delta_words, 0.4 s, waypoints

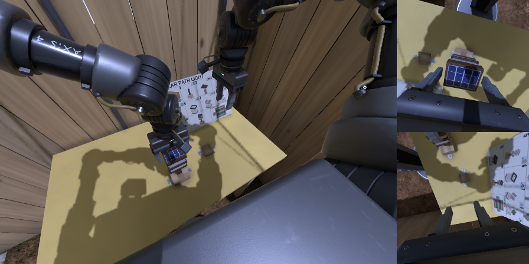R 92 298 388, 0 100 0, -49 0 87, 50. L -90 416 245, 0 100 0, -88 0 -48, 91. Base. Camera 630, 0 77 64, 100 0 0

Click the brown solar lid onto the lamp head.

R right 0 L left 12 up 57 near 28 tipaway 0 B500500500
